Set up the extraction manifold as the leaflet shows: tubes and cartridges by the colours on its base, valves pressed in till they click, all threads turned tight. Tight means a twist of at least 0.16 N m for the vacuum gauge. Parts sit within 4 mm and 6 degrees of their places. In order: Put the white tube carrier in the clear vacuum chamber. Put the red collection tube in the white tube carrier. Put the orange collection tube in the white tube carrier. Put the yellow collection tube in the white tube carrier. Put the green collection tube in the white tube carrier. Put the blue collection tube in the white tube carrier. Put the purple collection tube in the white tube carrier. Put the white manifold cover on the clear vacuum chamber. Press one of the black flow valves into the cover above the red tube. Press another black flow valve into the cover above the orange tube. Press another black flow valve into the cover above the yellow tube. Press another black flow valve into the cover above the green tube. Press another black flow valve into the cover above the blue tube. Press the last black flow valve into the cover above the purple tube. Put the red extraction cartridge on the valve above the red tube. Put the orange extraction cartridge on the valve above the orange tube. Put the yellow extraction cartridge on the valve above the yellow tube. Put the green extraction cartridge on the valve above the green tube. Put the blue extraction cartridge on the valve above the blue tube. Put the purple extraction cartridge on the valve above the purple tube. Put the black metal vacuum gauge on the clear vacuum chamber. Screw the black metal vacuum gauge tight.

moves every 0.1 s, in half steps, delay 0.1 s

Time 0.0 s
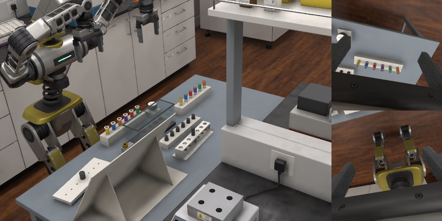C531 R411681664500600500440500420110e365640610 L468695743500600500560500580110e428657801

hold
B505500500
B518500499
B534500499
B546500499
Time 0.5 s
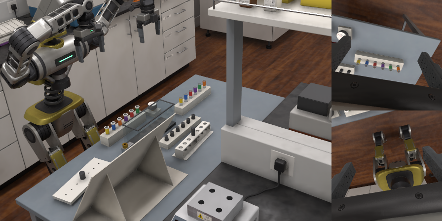C531 R414680661501600500440500420110e367640608 L471695741501600500560500580110e430657799

B549500499
B543500499
B529500499
hold
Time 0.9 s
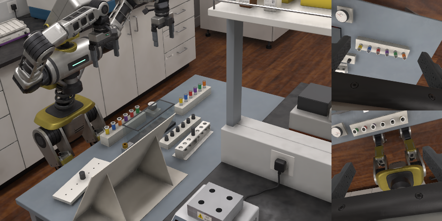C531 R431681649500600500440500420110e383640597 L488696728500600500561500580110e446657787

hold
hold
hold
hold
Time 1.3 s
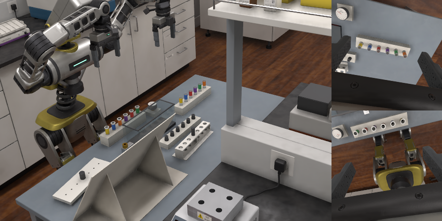C531 R431681649500600500440500420110e385640595 L488695728500600500561500580110e448657785

hold
hold
R496506491500506500500
R493514478500512500500
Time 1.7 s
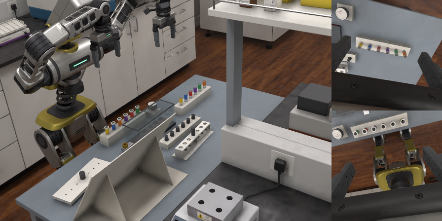C531 R431681648500600500439500421110e385640595 L488695728500600500561500580110e448657786

R486526456500522500500
R480536438500532500500
R476546428500536500500
R474552426500538500500e444524452
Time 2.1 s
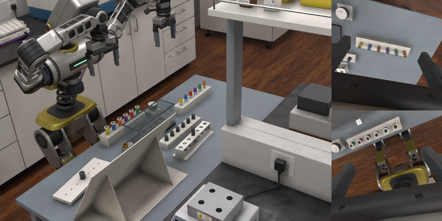C531 R428687638500600500425500433110e379643588 L488695728500600500561500579110e448657786

R474558426500540500500e443528456
R473562426500540500460e445534456
R473568424500538502460e446538458
R475570424500538500460
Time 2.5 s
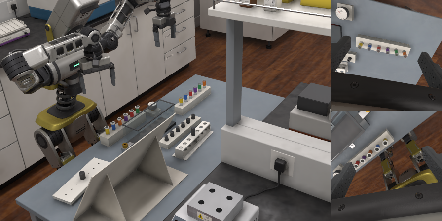C531 R422700622500600500409500458095e367649578 L488695728500600500561500579110e448658786

R474572426500538500460
R474572426500538500500
R474570426500540500500
R474568426498540500500
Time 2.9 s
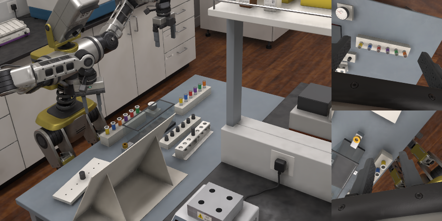C531 R417716606500600501401500485040e355659570 L488695728500600500561500579110e448657786

R474568426498538501500e450540486
R474566426500538500500e452534493
R475560424500538500500e452538493
R475554424500540500500e456536496
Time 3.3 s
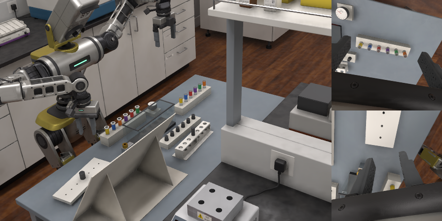C531 R411730590500600501401500514040e344668567 L488695728500600500561500579110e448658786

R474548426500540500500e461534499
R476540428498538500500
R479530442498530500500
R485518457500522500500
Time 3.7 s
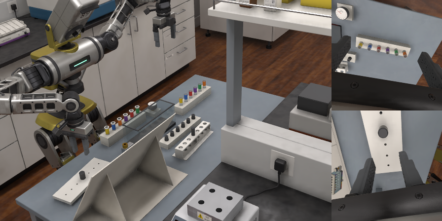C531 R406740574500600501409500542040e335676566 L488695728500600500561500579110e448658785

R493508478
hold
R500500500498500501500
hold
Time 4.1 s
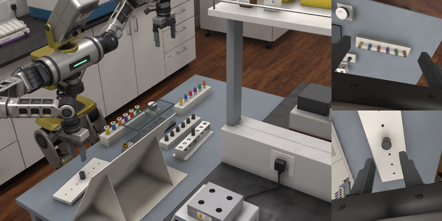C531 R405742570500600501412500548040e333678566 L488695728500600500561500579110e448658785

hold
hold
L502500499
L507502498497500495500
L515504495494502492500
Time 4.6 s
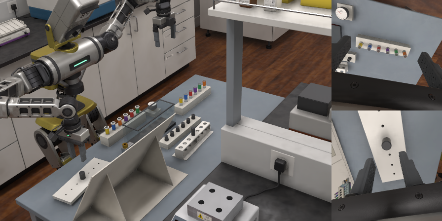C531 R405742570500600500412500548040e333678566 L488695727501600500561500580110e448658786

L525506491491504487500
L534506488490506483500e500514508
L539506483486506480500e500516508
L548504481483508475500e502522509
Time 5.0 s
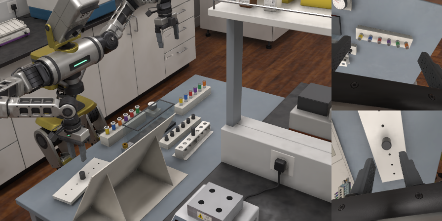C531 R405742570500600500412500548040e333678566 L494697725511599493563499577110e449661787

L556502474480510471500
L561498469480514464500
L566490464481516460500
L570482457480518456500
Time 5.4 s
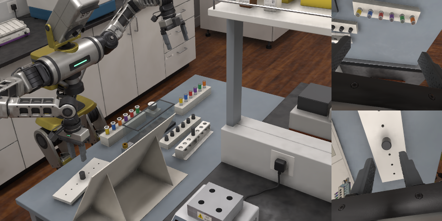C531 R405742570500600500412500548040e333678566 L506697720532592477569494572110e450668789

L572472449477522449500e513542507
L567460442478524445500e520546503
L561444434479526440500e523542497
L553432426478530435500e524540493
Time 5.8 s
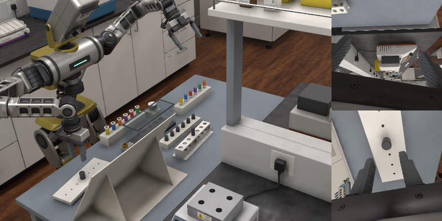C531 R405742570500600500412500548040e333678566 L519691710554574459575481564110e453675790

L541418421477532431500e527540490
L528408418478532429500e530536487
L515402421477530431500e531528483
L503404427477528433500e529522482
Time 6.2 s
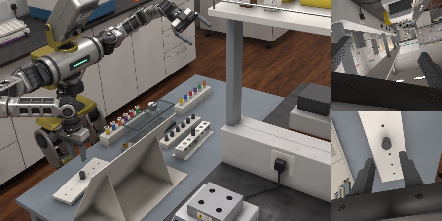C531 R405742570500600500412500548040e333677566 L529675694569534437571453552110e460684788

L495410435476526437500e527518482
L488420446475526443500
L484436455477528449500
L481454460480530454500
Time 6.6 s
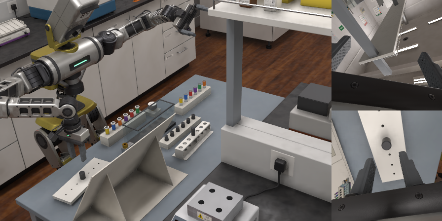C531 R405742570500600500412500548040e333678566 L528655680561491421554432549110e466688783

L480474464483532459500
L477492468488534462500
L469508466495536462500
L458530459504540458500
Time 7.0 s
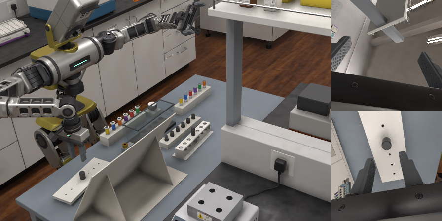C531 R405742570500600500412500548040e333678566 L524649672535465413542423548110e470691779

L452552450510540451500
L443566439516540442500
L433580427521540431500e548508435
L431588420523540421500e549502425
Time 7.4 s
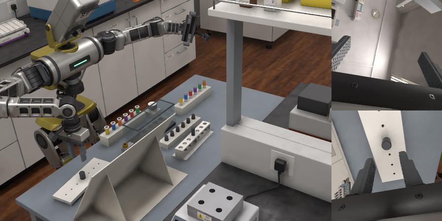C531 R405742570500600500412500548040e333678566 L514659661495466406523408532110e477694771

L432594416522540415500e549494413
L437598419521540412500e545486408
L443596427521542411500e536478408
L453596439523542413500e528472408
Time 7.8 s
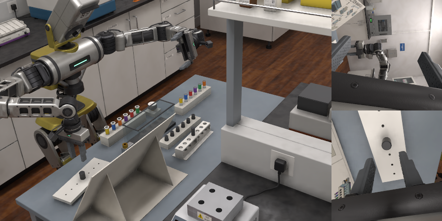C531 R405742570500600500412500548040e333678566 L499679644455498411470406517110e487693754

L466594451524542417500e522470409
L482590463525542422500e512462414
L496582474526542426500
L508568485529540431500
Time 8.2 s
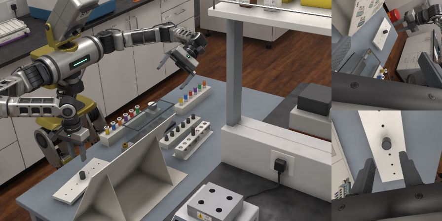C531 R405742570500600500412500548040e333677566 L492699633443545432425437521110e492687734

L518552494530538435500
L527542500530536441500
L532528505531532448500
L533516508530528452500
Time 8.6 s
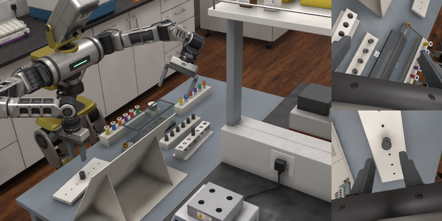C531 R405742570500600500412500548040e333678566 L495711631458582461411471535110e491678718

L535504510527522457500
L533498510525518463500
L531492509522516468500
L525488508519514472500
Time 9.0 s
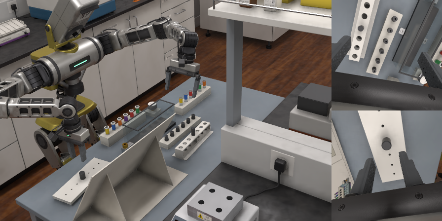C531 R405742570500600500412500548040e333678566 L502713633482597485412491547110e488671708

L520488509516510477500
L515490506512506484500
L510492502509504490500
L504496501505502495500
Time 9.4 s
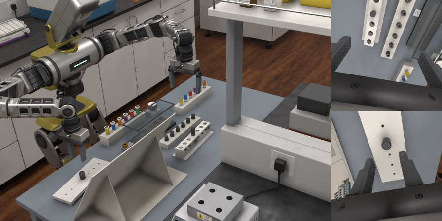C531 R405742570500600500412500548040e333678566 L507711635498600498416499554110e485667703

hold
hold
L500500500
hold
L500506498
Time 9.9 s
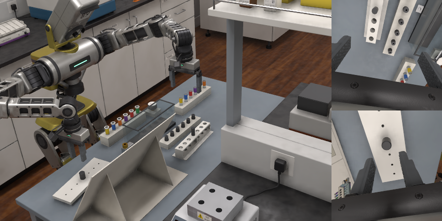C531 R405742570500600500412500548040e333678566 L508710635500600500416500554110e484666702

L503520495
L506540485
L510564474
L514582466500500500460
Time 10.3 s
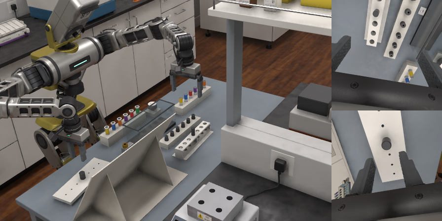C531 R405742570500600500412500548040e333678566 L508716632500600500416500555110e485668701

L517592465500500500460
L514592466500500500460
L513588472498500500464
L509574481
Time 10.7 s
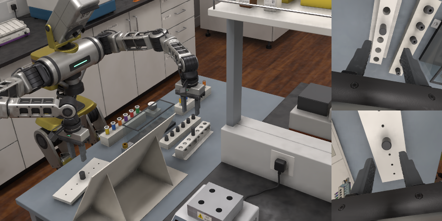C531 R405742570500600500412500548040e333678566 L512735625499600500416499554036e484678692

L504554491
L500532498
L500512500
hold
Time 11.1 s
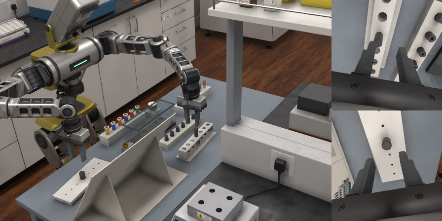C531 R405742570500600500412500548040e333678566 L512746624500600500416500554034e483685689

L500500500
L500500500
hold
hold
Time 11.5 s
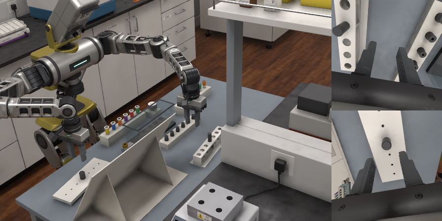C531 R405742570500600500412500548040e333678566 L512746624500600499416500554034e483685689

L508498510500498500500
L515496522500494500500
L526494537500488500500
L533494545502484500500
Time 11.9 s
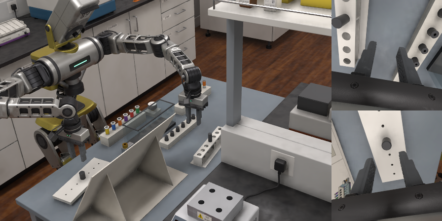C531 R405742570500600500412500548040e333678566 L515745627500600499415500552034e484685692

L535492550502484500500
L534492547500486500500
L528494539500488500500
L520496529500490500500
